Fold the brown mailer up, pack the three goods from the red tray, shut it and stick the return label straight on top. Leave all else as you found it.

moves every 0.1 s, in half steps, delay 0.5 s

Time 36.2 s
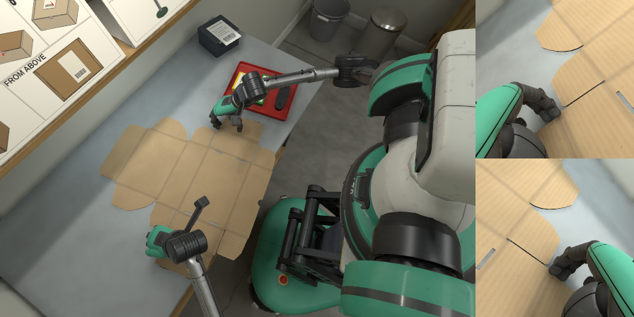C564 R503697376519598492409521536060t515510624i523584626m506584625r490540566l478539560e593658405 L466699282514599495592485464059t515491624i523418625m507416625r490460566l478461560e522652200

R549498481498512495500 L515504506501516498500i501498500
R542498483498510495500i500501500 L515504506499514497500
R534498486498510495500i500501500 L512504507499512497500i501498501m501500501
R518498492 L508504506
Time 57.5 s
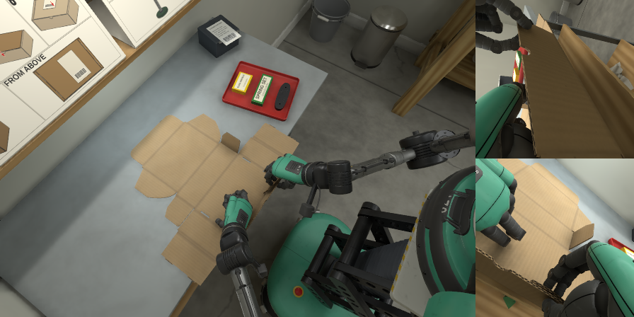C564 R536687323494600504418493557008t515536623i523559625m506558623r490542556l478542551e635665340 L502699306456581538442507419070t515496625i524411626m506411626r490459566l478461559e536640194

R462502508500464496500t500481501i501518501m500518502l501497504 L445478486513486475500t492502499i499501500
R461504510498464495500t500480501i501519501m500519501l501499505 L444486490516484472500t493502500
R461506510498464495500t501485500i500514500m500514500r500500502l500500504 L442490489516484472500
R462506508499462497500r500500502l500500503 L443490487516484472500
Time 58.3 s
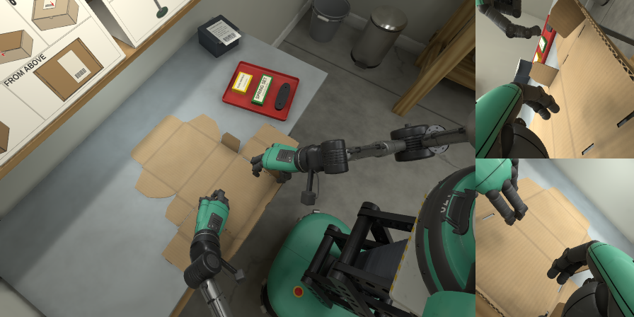C564 R528677325497600502407496537053t514514625i524581626m506582626r490541562l479539556e626662345 L487690302467585541453523415070t517495624i524411625m506411626r490459566l478461559e534638194

R494580500498480499500 L443490487516484472500
R500574500498488499500 L443490487516484472500
R502556501 L443492487515482474500
R502536501 L446492488513484475500
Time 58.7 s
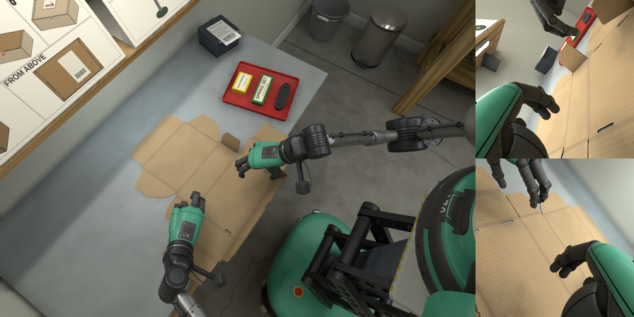C564 R521680326500600501401500511069t515505624i523589626m506589625r490541564l478539559e622659349 L475688299480585548470541414070t515496624i524411625m506411626r490459566l478461559e533641199

R501516498 L466496492509490484500
R501506498
hold
hold
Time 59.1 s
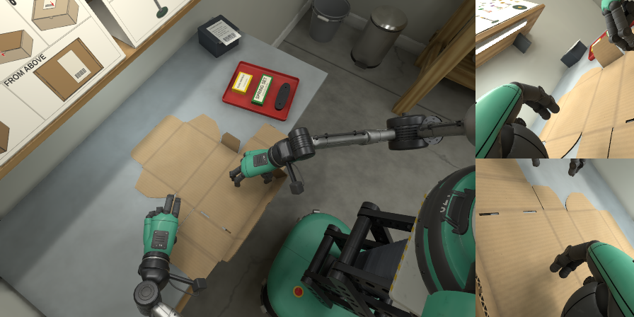C564 R519695327502600500400502495070t515504624i523589626m506589625r490541566l479539560e623659350 L463686297491582557491556418070t515496624i524411625m506411626r490459566l478461559e531643207

hold
hold
hold
hold
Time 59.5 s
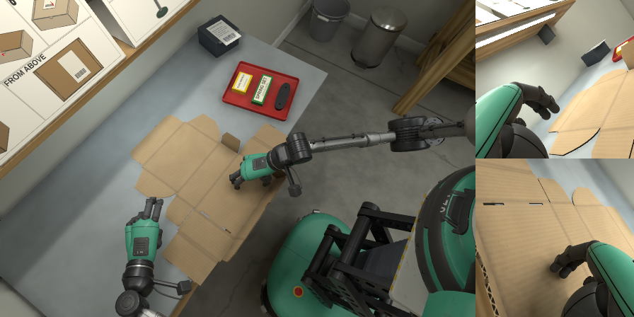C564 R519699327501600500400501495070t515504624i523589626m506589625r490541566l479539560e624659349 L456685295497578562504562422070t515496624i524411625m506411626r490459566l478461559e528642214

hold
R502502501501500498500
Rm501501501
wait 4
R502502496504500506500 L501510503
R503502497508500512500m500501501 L504524506500502500500
R505500498510500517500 L508530508500504500500
R505502498512500518500m499500500 L507528509
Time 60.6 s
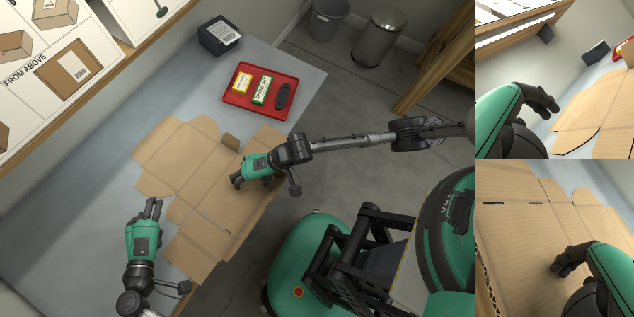C564 R519699327501600500400501495070t515504624i523589626m507589625r490541566l479539560e625660349 L456685295496579562504562421070t515496624i524411625m506411626r490459566l478461559e528642213

R505504498512500518500t500501500m500499499e525506502 L506528507500504500500
R505502498511500515500m500499499 L507528509
R503502499506500511500 L513518521
L523506533e508506497
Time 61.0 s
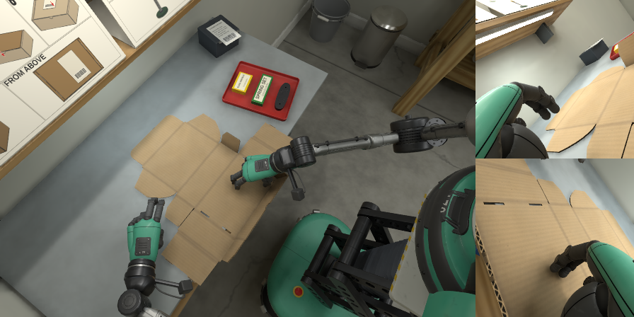C564 R519699326495600504400496495071t515504624i523589626m507590626r490541566l479539560e627660349 L456689296497579562503562421070t515496624i524411625m506411626r490459566l478461559e528642215

L528502538e510508491
R499502502501500498500 L527502535499502502500
R498504504495500491500t500502500 L522496524506508511500
R494504504490500483500 L519488512509514521500
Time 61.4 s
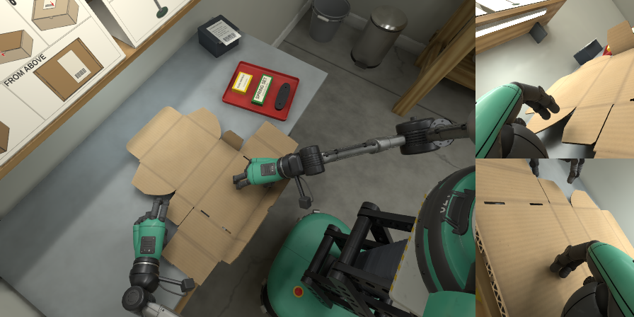C564 R520699326484598512401485494070t515504624i523589626m506589625r490541566l479539560e632661349 L458694298498578562501562422070t515495624i524411625m506411626r490459566l478461559e528643220

R493504506485500479500 L520476515502520522500
R494506504485500479500 L523466523490524518500t503499500
R497510503489500485500 L528462536480526511500t503498500
R499514502493500491500 L533466546475524507500t503498500
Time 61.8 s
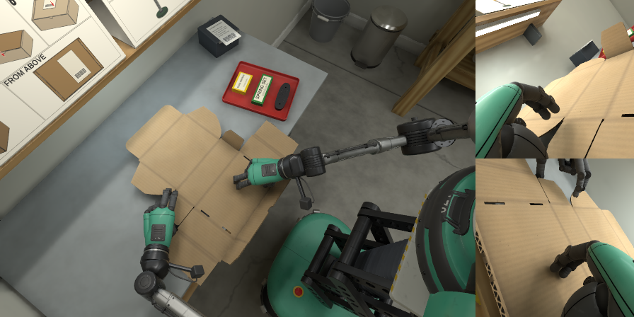C564 R520699326484598512401485494070t515504624i523589626m506589625r490541566l479539560e632661349 L463694305498579562499562421070t514495624i524411625m506411626r490459566l478461559e529645219

R499514502t501503501i501501500 L537476552473524508500t502498501
R502516501500500496500 L540492556473526508500t502497501
Rm500502501 L541510558475522509500
Ri501502500 L540526556476516510500
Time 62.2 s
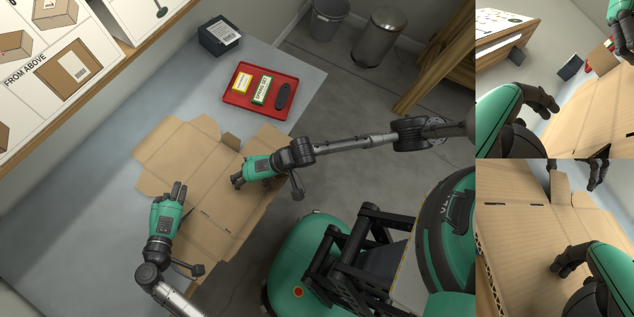C564 R519700326498600502400499495071t514503624i523589626m506589625r490541566l479539560e626660350 L468689309496579561478559422072t514497624i524411625m506411626r490459566l478461559e529644219

L533542551481510509500t501498500e496494542
Rt501503500m500503502 L524548540484506506500
L514534523490502504500
Ri500502500 L503510508495500502500
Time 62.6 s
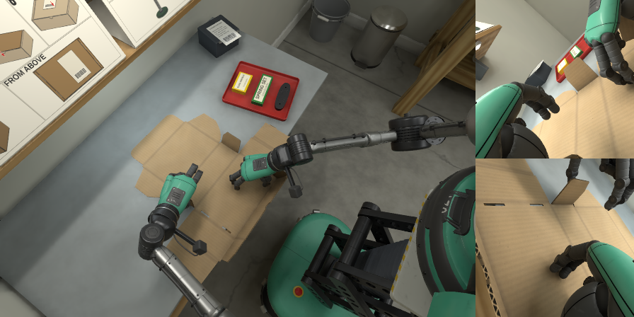C564 R519700327500600500400500495069t515504625i523588625m506588625r490541566l479539560e625659350 L476686319501590544460541418071t515496625i524411625m506411626r490459566l478461559e524639224

R502516501 L488484486490504502500
Ri499500500m500504502 L476468475481508503500t499497500i500504501m500503500
Ri500499500 L467472469479508504500t499493500i500510501m500508500
L463486469482506506500t499489500i500512500m500512500
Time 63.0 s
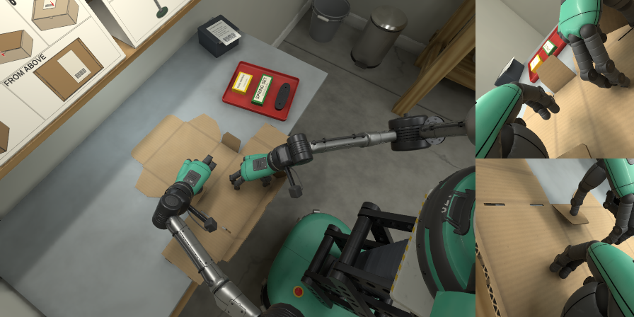C564 R519700327500600500400500495070t515504625i524589625m506588625r490541566l479539560e624659350 L483694328498595532452527416070t516495625i524411625m506411626r490459566l478461559e523638233

Rm500505502 L461498469484506506500t499489500i500510500m500512500
L458502470484506506500t500490500i500511500m500513500
Rm500506502 L458502470486506507500t500491500i500513500m500513500
L460502472487506505500t500490500i500509500m500511500
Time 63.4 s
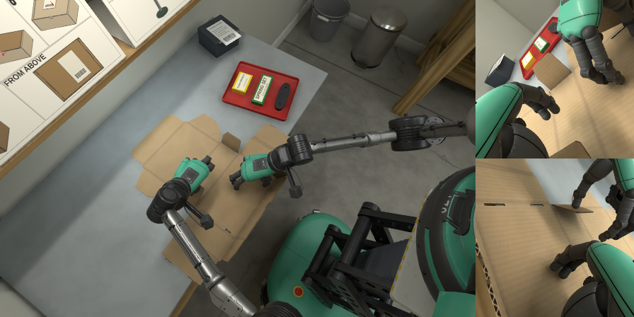C564 R519700327500600500400500495070t515504625i524590625m506588625r490541566l479539560e625659350 L480691325496597523449518416065t516493625i524413626m506413626r490459566l478461559e521635234

L475502483t500490499i500507499m500506499
R502516501m500507501 Lt500496499i500505499m500504499
L496502498499500502500t501486496i499510498m500509497r500500498l501500498
Lt500498500i500501500m500501500r500501500l501500500
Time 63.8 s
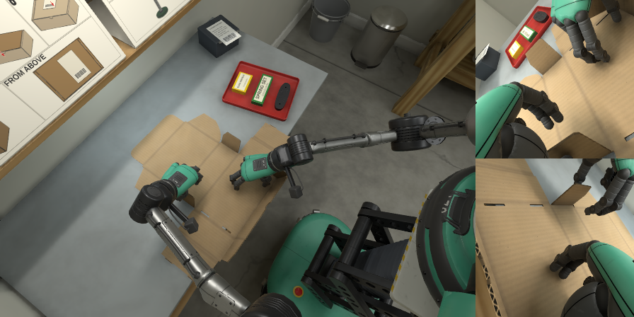C564 R519699327500600501400500495069t515504625i524589625m506588625r490541566l479539560e625659350 L472690318492599512445505417037t515480625i524428626m506429626r490459566l478461559e518629237

Lt500493498i499503499m500503499r500500499l500500499
Rt500502500m500507502 Lt499504502i500495501m500496501r500500501l500500501
Lm500497501
Rm500508502 L497502503
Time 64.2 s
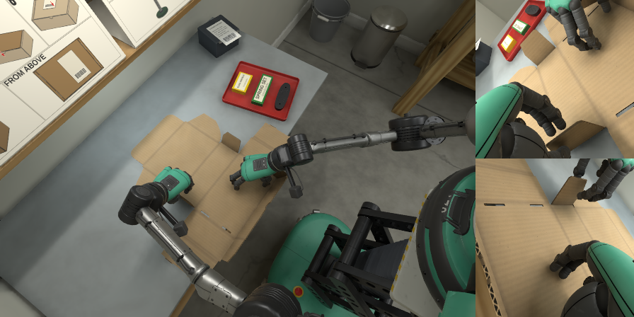C564 R519700327500600500400500495069t515505625i524589625m506588625r490541566l479539560e625659350 L468690314490599508443501418017t515470624i524439625m506438625r490459566l478461559e518626241

L495504502
Rt501501500
hold
Rm500509501
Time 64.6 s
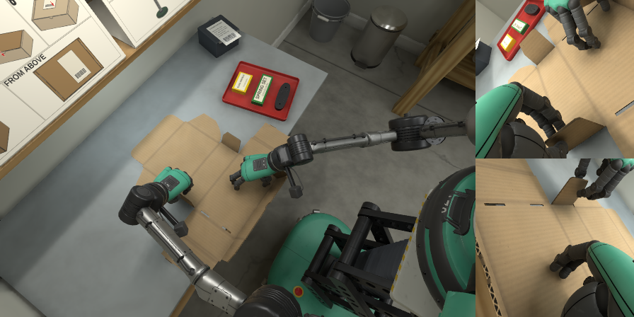C564 R519700327500600500400500495069t515505624i524589625m506588625r490541566l479539560e625659350 L468690314490599507443500418012t515466623i523440625m506440624r490460565l479461559e517626240

hold
Lt500494500i500505500m500505500
Rt501500500
Rm500509501 Lt500494500i500505500m500505500
Lt500495500i500505500m500505500
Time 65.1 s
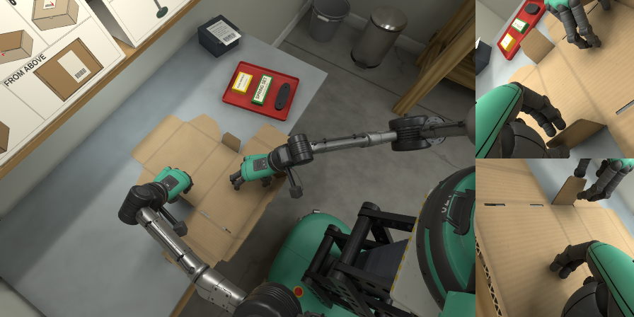C564 R519700327499600500400500495069t515505624i524589625m506588625r490541566l479539560e625659350 L468690314490599507443500418016t515469624i523438625m506438625r490460566l479461559e518626241

Lt500495500i500505500m500505500
Rt500499500m500510502 Lt500495500i500506500m500505500
R501518503 L503500499503498503500t501495498i500502499m500502499
R501522503 L516494494510496513500t502488496i499504498m499504497r500500498l500500498
R501524503 L525490487517496522500t502482492i498506496m499507495r500500497
